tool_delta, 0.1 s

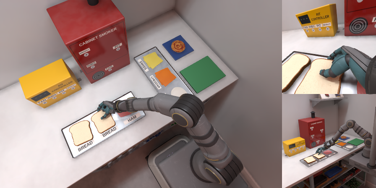R -224 851 232, -62 59 -52, -52 19 83, 25, tips 13 13 105, 13 66 106, 5 36 63. Base. Camera 871, -1 93 38, 100 1 0

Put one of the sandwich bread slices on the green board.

R500500500500500500492t500505500i500494500m501500500 B500500500
